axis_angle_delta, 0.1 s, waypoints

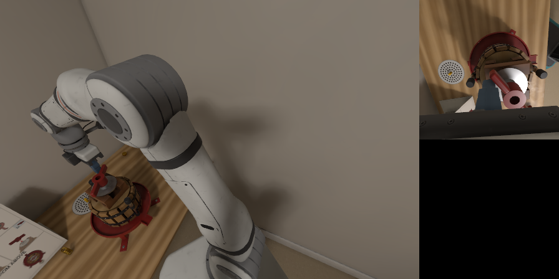R 484 311 302, -1 0 -100, -81 -59 1, 0. Base. Camera -2 112 765, 65 -34 -68, -46 -89 0

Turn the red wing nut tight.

position: -0.6 -2.4 0.0; rotation: 0.83 -0.44 -0.34 0.3
base: 0.1 0.0 0.0
